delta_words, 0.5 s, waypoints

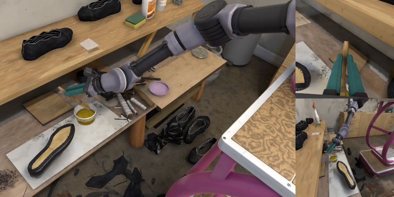R -249 763 746, -87 48 12, 8 -10 99, 10. Camera 945, 7 72 69, 100 -10 0

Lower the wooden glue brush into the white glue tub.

R left 3 down 65 away 1 tipright 7 close 10
